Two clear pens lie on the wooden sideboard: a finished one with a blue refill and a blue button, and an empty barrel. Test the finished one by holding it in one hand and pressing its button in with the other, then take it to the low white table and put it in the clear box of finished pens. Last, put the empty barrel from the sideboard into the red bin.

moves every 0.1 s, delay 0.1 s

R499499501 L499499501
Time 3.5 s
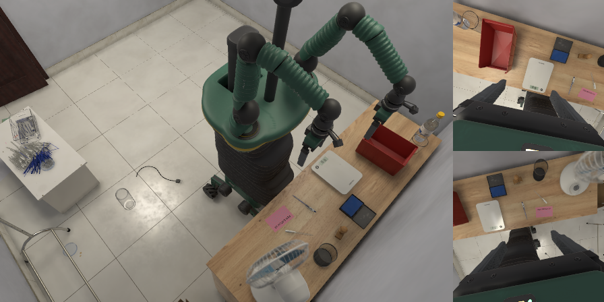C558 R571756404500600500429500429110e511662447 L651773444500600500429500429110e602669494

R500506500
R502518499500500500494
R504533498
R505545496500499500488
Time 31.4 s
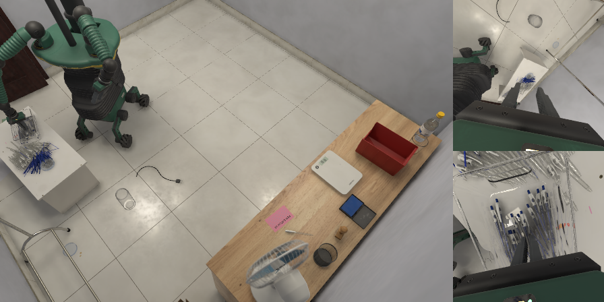C558 R110973599500600501412500453008e128836632 L303837547446583485468463413040e304749619

hold
hold
hold
R501498500500500500520
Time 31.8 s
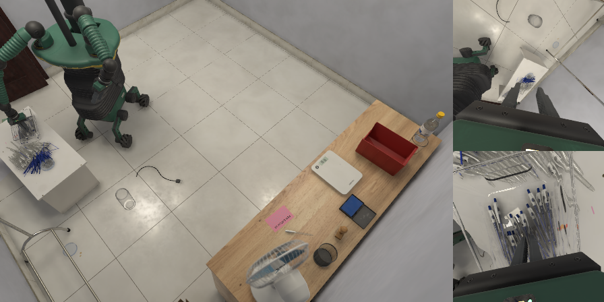C558 R110975599500600501412500453008e129838632 L303837547446583485468463413040e304749619

hold
R500499501
R500499501
R500494501 L504497500501498498500
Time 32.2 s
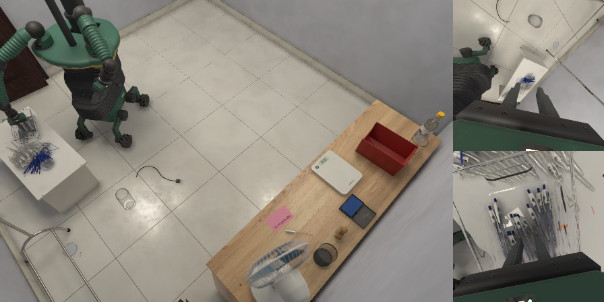C558 R110975599500600501412500453028e129839632 L303837547446582485468463413040e304749619

R500486500e494487502 L509495499502495496500
R500477500e492477500 L514492498504492494500
R500469500 L518491497506488492500
R500465501500500500503 L520491497507486490500
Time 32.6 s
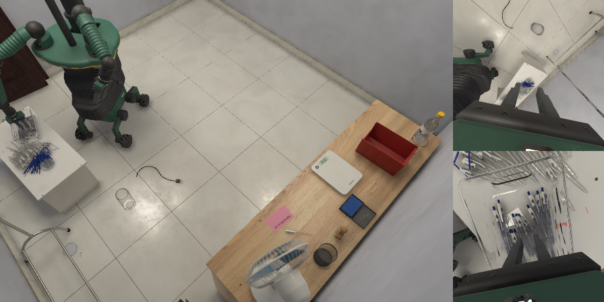C558 R110968599499600500412500453028e127833632 L308835546453587484474469409040e302748620

R502463502 L519491497507486490500
R503463504500500499516 L518491497507487490500
R503464505 L518491497508487490500
R504465506500500500517 L518491498508486490500
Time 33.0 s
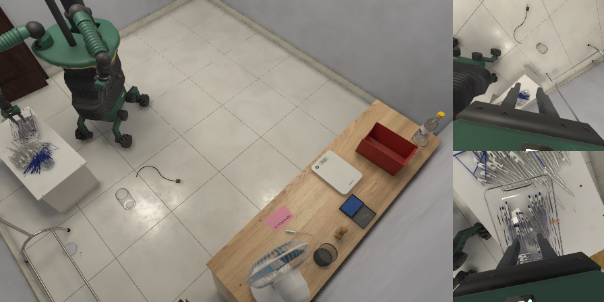C558 R110953600500600500412500453044e125816631 L316832544469594486489482402040e299747620

R506465508 L518491498507486490500
R507465510501500499518 L518491498507486489500
R508466512501500499500 L518491498508486489500
R508470512500500500511 L518491499507487490500
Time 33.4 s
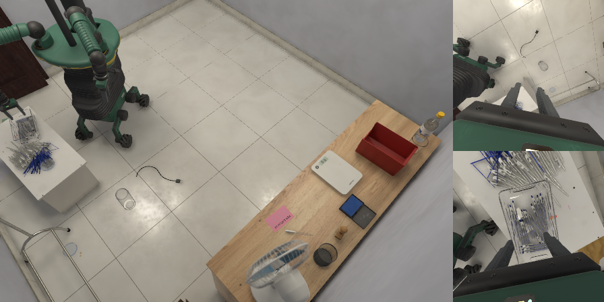C558 R113938603499600500412500453076e126800632 L323828543487599492509493401040e296748617

R508474511500500500500 L517491498506489492500
R507479510501500499503 L514492499505492494500
R505485507 L511494499503494495500
R503491505 L507496500502496497500
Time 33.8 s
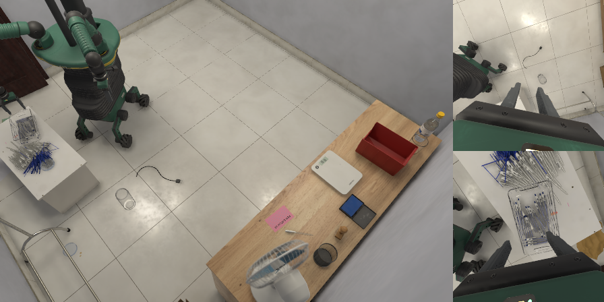C558 R116928607499600500412500453088e128788635 L330825542498600499523500403040e295751612

hold
hold
hold
hold
B500503499
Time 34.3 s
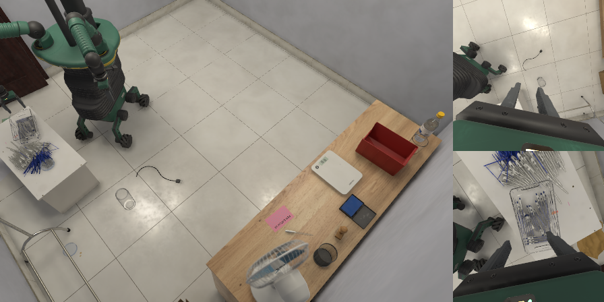C558 R116927608500600501412500453088e128787636 L331825542500600500525500403040e295752611

B500507499
B500511498
R502497500 B500515497
B501518497
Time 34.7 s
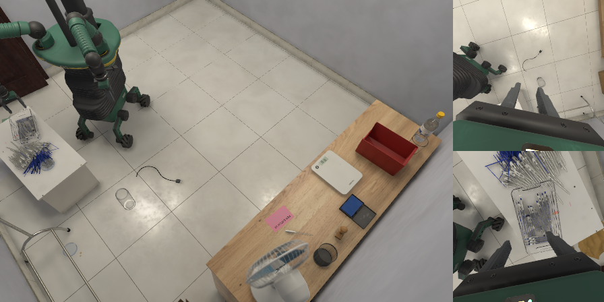C558 R118928608500600501411501454088e130787636 L332824541501600500525500403040e297752610

B501521496
B501525495
B500528495
B501531494
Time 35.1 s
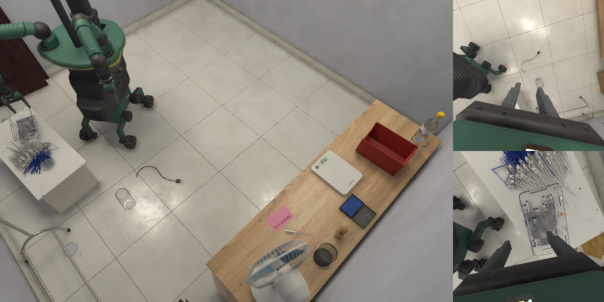C558 R127927607500600501411501455088e139786634 L340824537500600500524500403040e305752607

B501535493
B501538493
B501541493
B501544492
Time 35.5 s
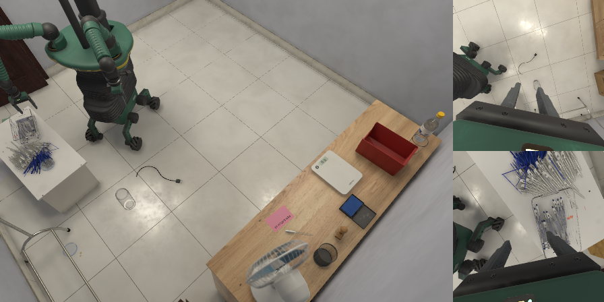C558 R140927606500600501410501457088e153786633 L352824532500600500522500402040e319752602

B501547491
B502549490
B502552490
B502555490
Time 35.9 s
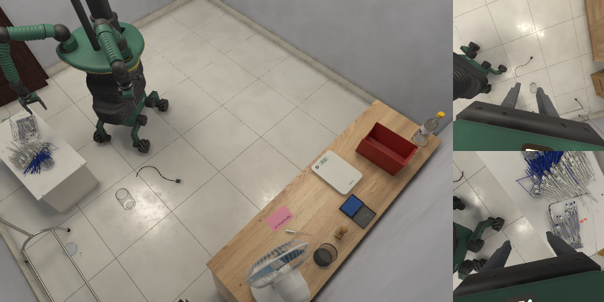C558 R161927603500600501409500459088e177786629 L370824523500600500519500402040e342752593

B502557489
B502559489
B502562489
B502564488
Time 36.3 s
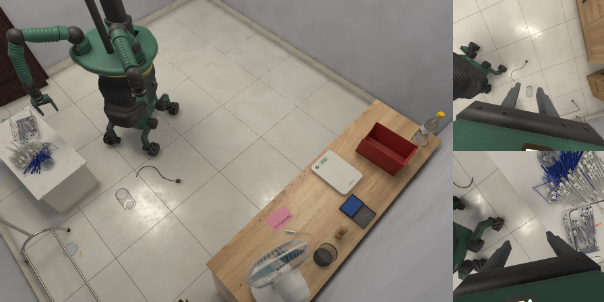C558 R180927600500600501407500462088e194786626 L387824513500600500516500401040e358752585

B502565487
B502567487
B502568487
B502570487
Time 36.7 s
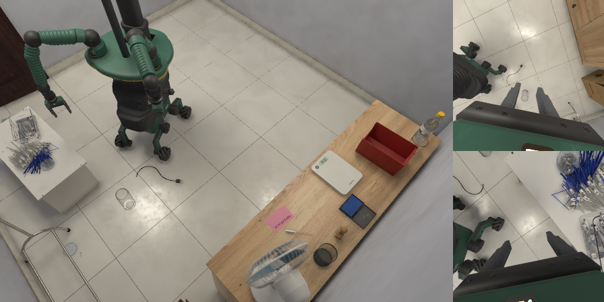C558 R205927595500600501406500466088e221786621 L409824500500600500512500401040e383752574

B502571487
B502572487
B503573486
B503574486
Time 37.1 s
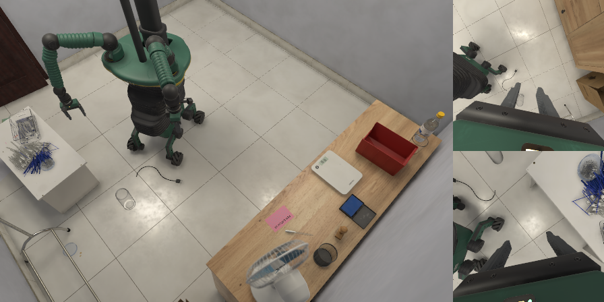C558 R233927589500600501405500470088e249787614 L432825486500600500508500400040e409752560

B503574486
B502574486
B502574486
B503574486
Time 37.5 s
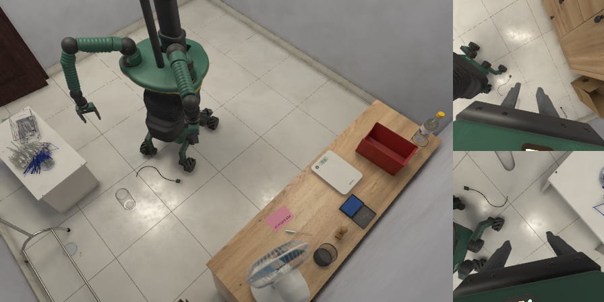C558 R261927581500600501403500474088e278787605 L455825469500600500503500400040e435752544

B503574486
B502574486
B502573486
B503572487
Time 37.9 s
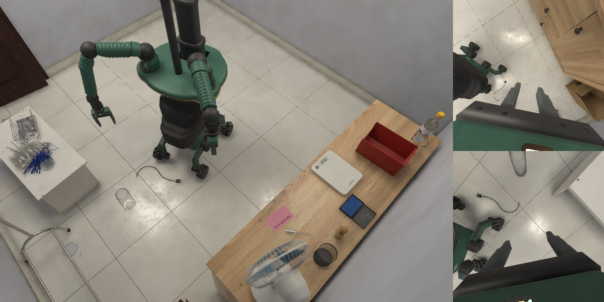C558 R288927571500600501402500478088e307787595 L478825451500600500499500400040e461752528

B503572487
B502571487
B502569487
B502567487
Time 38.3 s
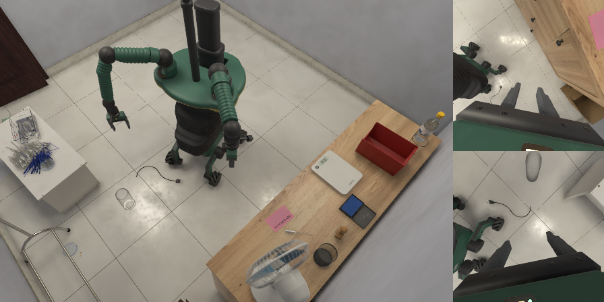C558 R315927561500600501402500482088e334787584 L499825433500600500495500400040e486752510

B502566487
B502565488
B502563488
B502560489
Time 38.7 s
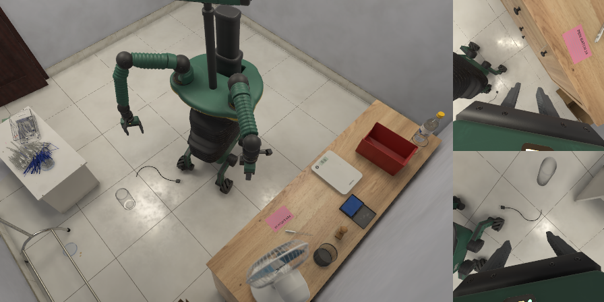C558 R339927551500600501401500486088e359787573 L518825416500600500491500400040e508752493

B502558489
B502556489
B502554490
B502551491
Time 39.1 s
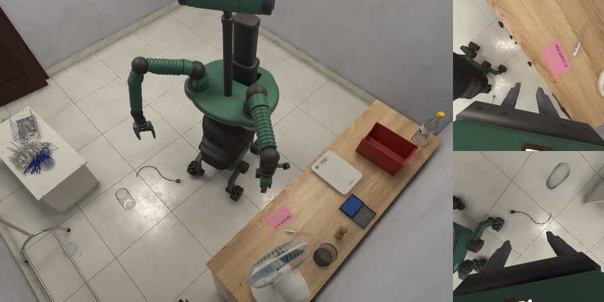C558 R360927541500600501401500490088e380787563 L534825400500600500487500401040e526752478

B501548491
B501545491
B501542492
B501540493
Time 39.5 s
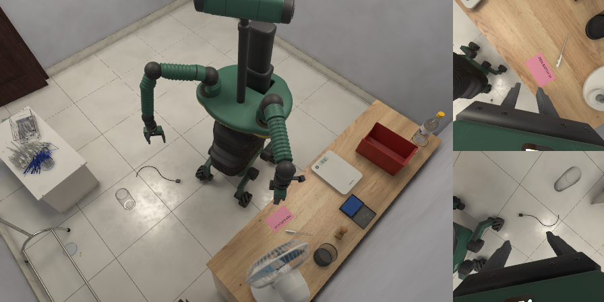C558 R377927532500600501400500492088e398787553 L547825386500600500485500401040e541752464

B501537493
B501533494
B501529494
B501526495
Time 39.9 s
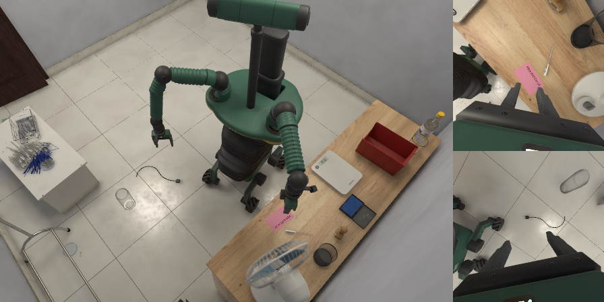C558 R390927525500600501400500494088e411787546 L557825375500600500483500402040e553752454

B501523496
B500520496
B500516497
B500513498
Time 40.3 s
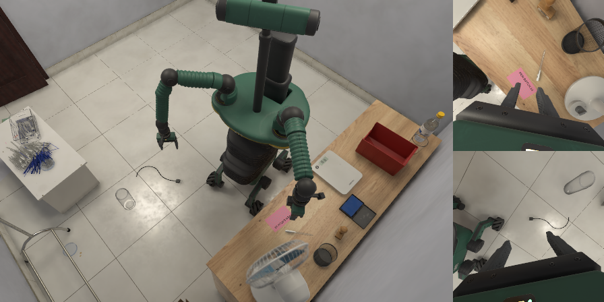C558 R398927521500600501400500496088e420787541 L563825369500600500481500402040e560752447

B500509498
B500505499
hold
hold
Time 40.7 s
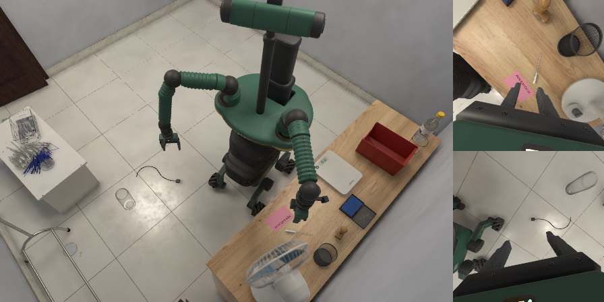C558 R401927519500600501400500496088e423787539 L566825366500600500481500402040e563752444

hold
hold
hold
L505507498
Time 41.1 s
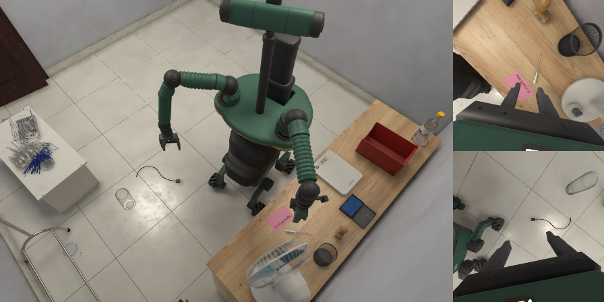C558 R401927519500600501400500496088e423787539 L565825366500600500481500402040e563752444

L509516494
L513525490500499500500
L515531488
L516535489499499500500
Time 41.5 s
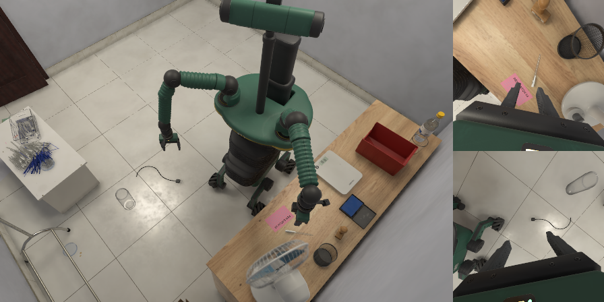C558 R401927519500600501400500496088e423787539 L568831364500600501481501402040e563755441

L515535490499498500500
L513531491
L510526493
L507519496
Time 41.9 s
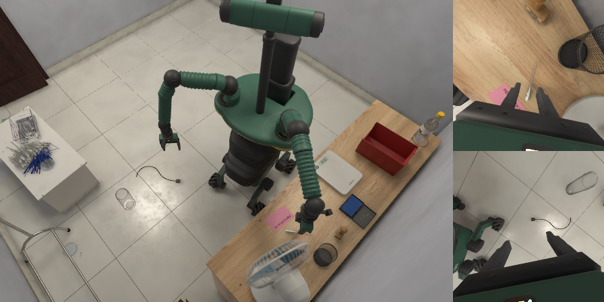C558 R401927519500600501400500496088e423787539 L574846359500600500483500401040e565761434

L504512498
L502505499
hold
hold
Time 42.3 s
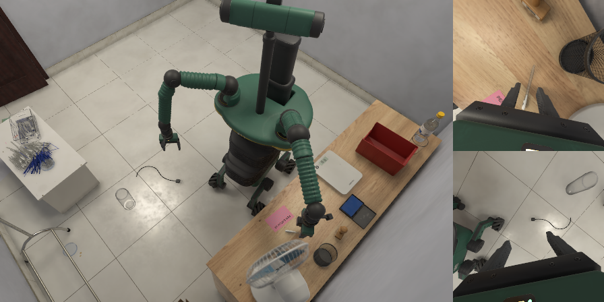C558 R401927519500600501400500496088e423787539 L576853357500600500483500401040e565763432

hold
L500504501
L500510500500500501500
L500512499
L501510500
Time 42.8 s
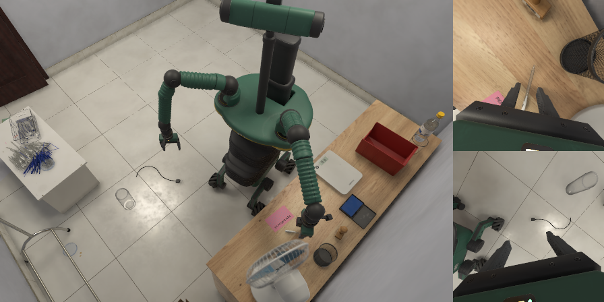C558 R401927519500600501400500496088e423787539 L576855357500600500483500401040e566764431

L501507501
L500504500
L500501500
hold
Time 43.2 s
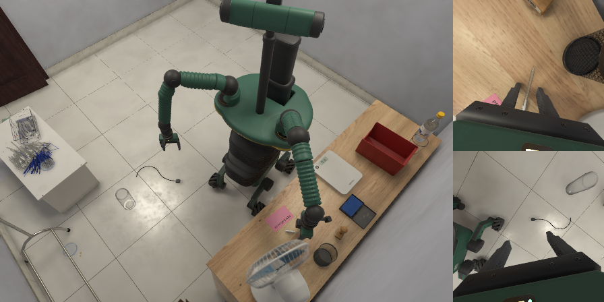C558 R401927519500600501400500496088e423787539 L576859357499600500483500401040e566765430

L501498501500499500460
hold
L500499501500500500500
hold
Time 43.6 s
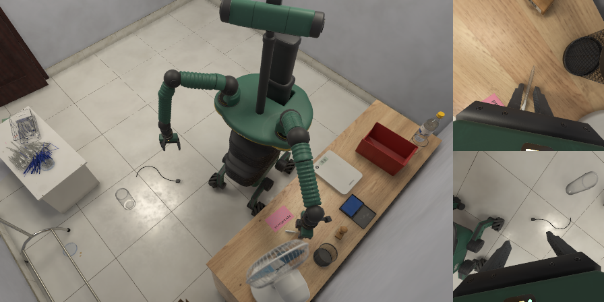C558 R401927519500600501400500496088e423787539 L576859357500600500484500401018e566766430

hold
hold
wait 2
L504487503
L508475508
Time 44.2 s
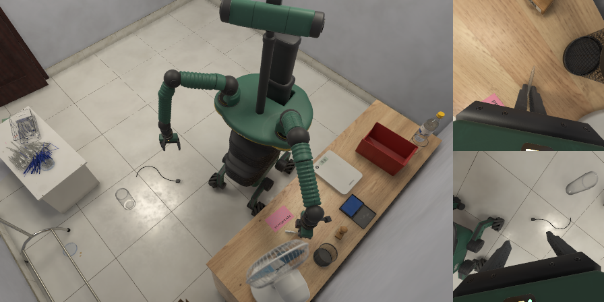C558 R401927519500600501400500496088e423787539 L576859357500600500484500401008e565766430

L517465516
L526462524500501500500
L533466530500502500500
L536473534501504500500
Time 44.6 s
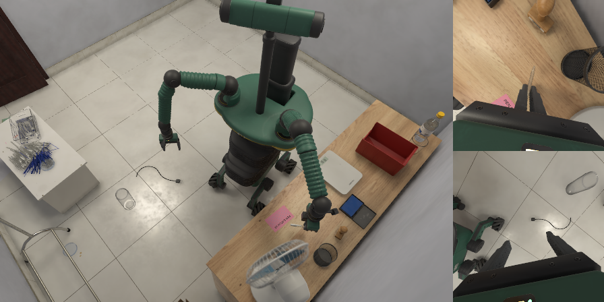C558 R401927519500600501400500496088e423787539 L583847362500600499483499401008e568758437

L538480536501505500500
L540483537501505500500
L541485538501506500500
L540486537501506500500
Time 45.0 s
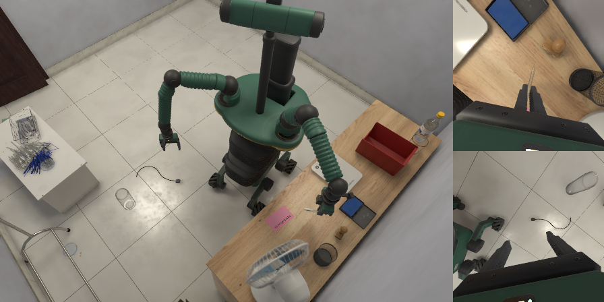C558 R401927519500600501400500496088e423787539 L599837377499600499477499403008e574748449

L540486537501506500500
L541486537501506500500
L540486538500507500500
L540485537500507499500
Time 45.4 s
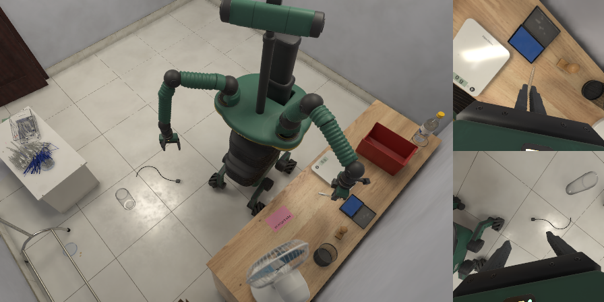C558 R401927519500600501400500496088e423787539 L616832392499600500468500405008e579743458

L540485537501507499500
L540486537501507500500
L540487537500507500500
L540487537500507500500
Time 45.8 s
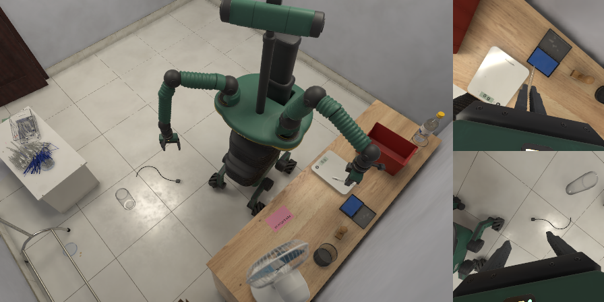C558 R401927519500600501400500496088e423787539 L633826408499600500458500409008e583741465

L541487537501507499500
L541489537501507499500
L541491538500506500500
L541492538500506500500
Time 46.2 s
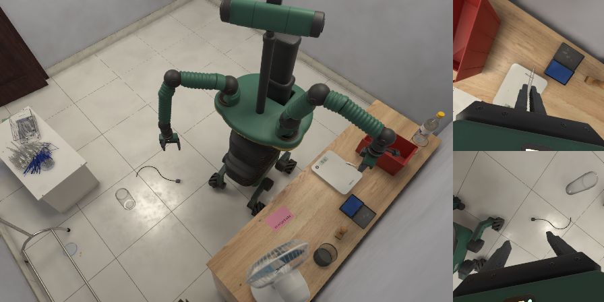C558 R401927519500600501400500496088e423787539 L651821423500600500448500414008e588741467

L541494538500507499500
L541495538500507499500
L541497537500506499500
L542498538500506500500
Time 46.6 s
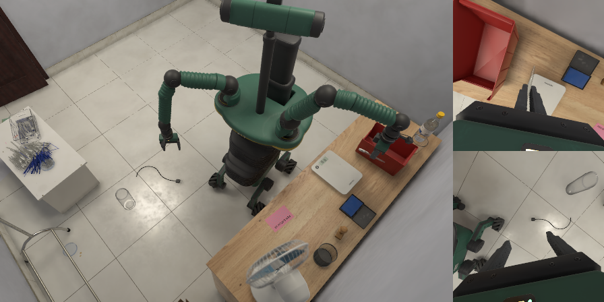C558 R401927519500600501400500496088e423787539 L671818441500600500439499420008e599745466

L542499538500506500500
L540499538500505499500
L536499534500504499500
L530499528500503499500
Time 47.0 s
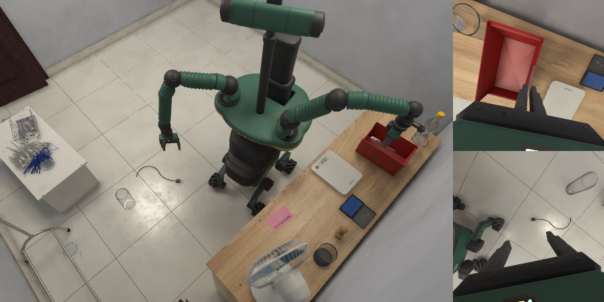C558 R401927519500600501400500496088e423787539 L686818454499600500434499425008e610749467

L522499521501503499500
L515499514
L508499507
hold
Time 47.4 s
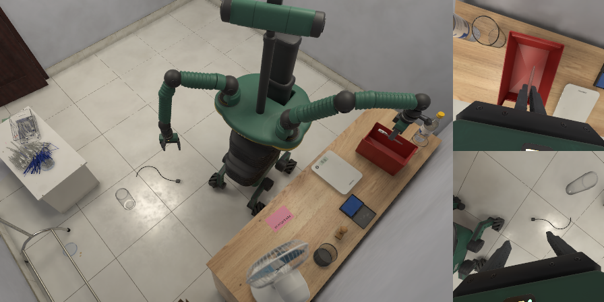C558 R401927519500600501400500496088e423787539 L697818463500600500431500428008e619755469

hold
hold
hold
L501510500
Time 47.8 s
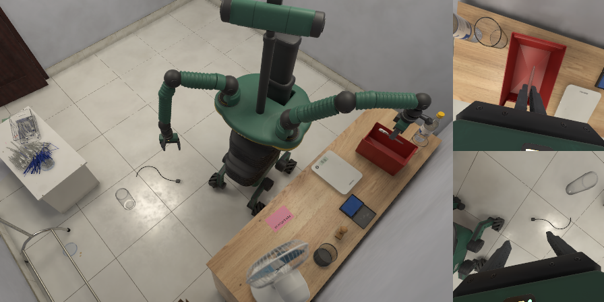C558 R401927519500600501400500496088e423787539 L697819464500600501431500428008e620755469

L503522498499500500500
L504535498
L503543499
L501547499
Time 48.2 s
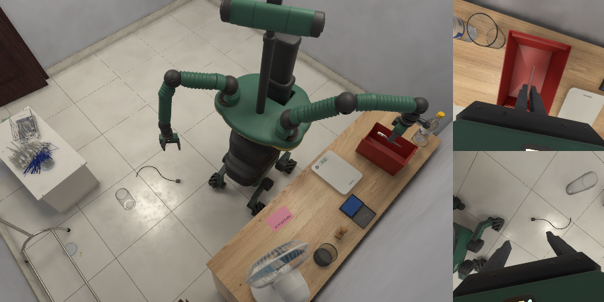C558 R401927519500600501400500496088e423787539 L698828463500600500431500428008e621757468

L500546500
L500542501
L500535501
L500526500
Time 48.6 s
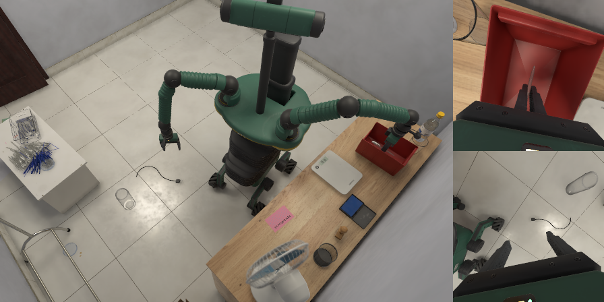C558 R401927519500600501400500496088e423787539 L699848463500600500431500428008e623760465

L500518500
L499510501
L499506501
L500502501
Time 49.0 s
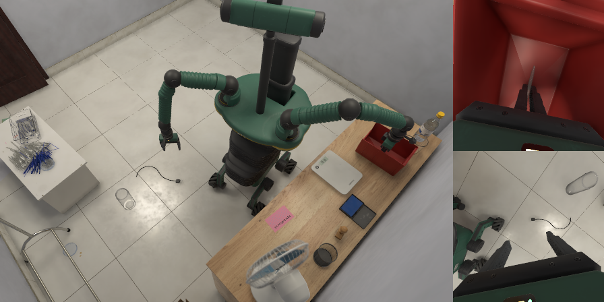C558 R401927519500600501400500496088e423787539 L698857463500600500431500428008e625762464

hold
hold
hold
L500498501499500500520
hold
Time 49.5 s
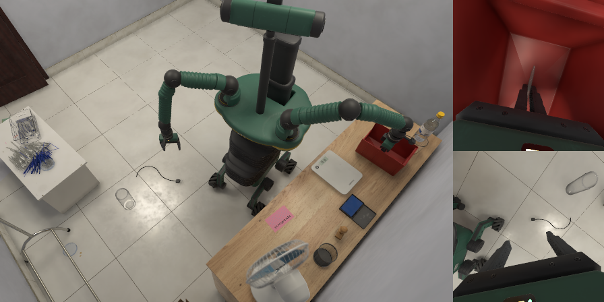C558 R401927519500600501400500496088e423787539 L698858463500600500431500428008e625762464

L500498501500500500500
hold
hold
hold
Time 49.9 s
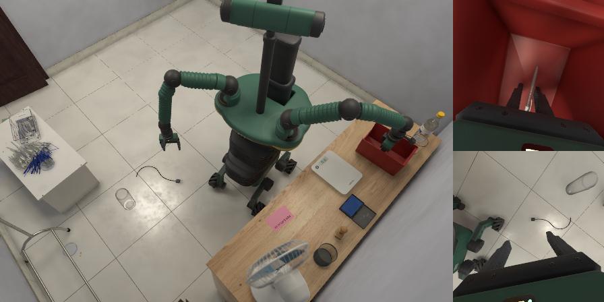C558 R401927519500600501400500496088e423787539 L699858463500600499431500428028e625762464

L500493501
L500482501
L500469501
L499458501
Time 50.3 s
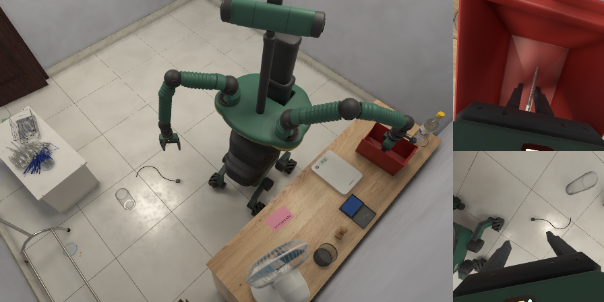C558 R401927519500600501400500496088e423787539 L699854463500600499431500428028e625761465

L499452500500500500515
L499450500
L495451502500500501539
L490452504
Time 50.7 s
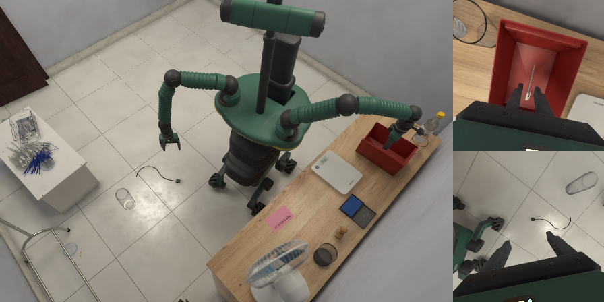C558 R401927519500600501400500496088e423787539 L698835463501600500431500428028e621757467

L485457505500500501540
L481465504500500500540
L482474504500500500539
L487482504
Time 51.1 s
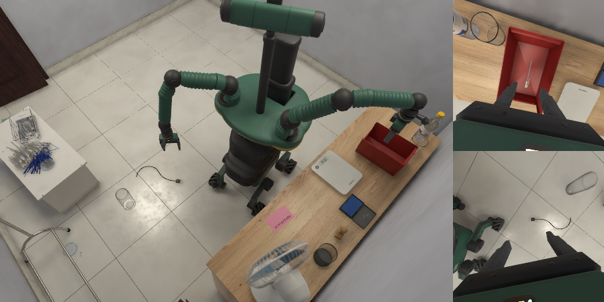C558 R401927519500600501400500496088e423787539 L692816464501600499431500428070e613750470

L492489502
hold
hold
hold
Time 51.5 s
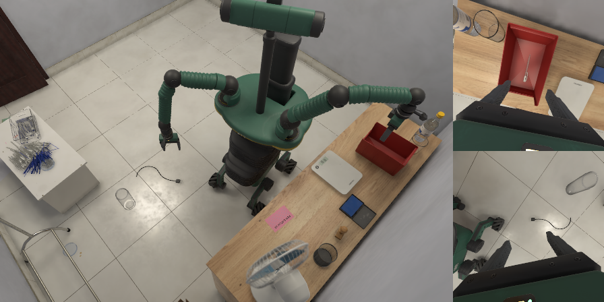C558 R401927519500600501400500496088e423787539 L688813465500600500431500428088e611748471

hold
hold
hold
hold
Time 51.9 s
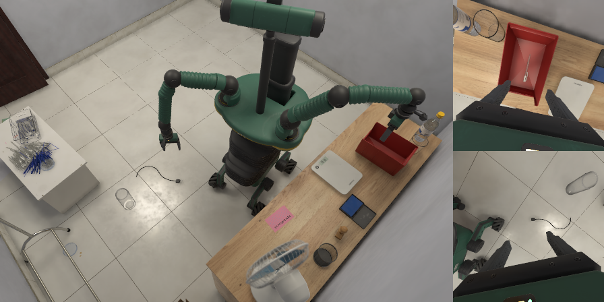C558 R401927519500600501400500496088e423787539 L689813465500600500431500428088e611749471

hold
hold
hold
hold
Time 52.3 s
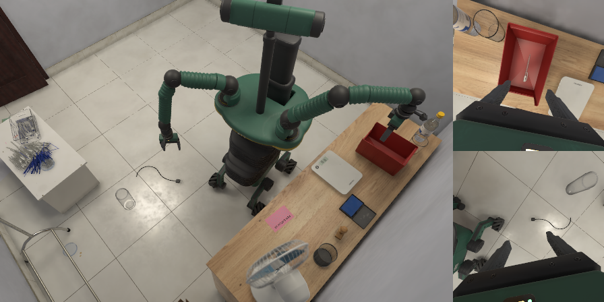C558 R401927519500600501400500496088e423787539 L689813465500600500431500428088e611749471

done
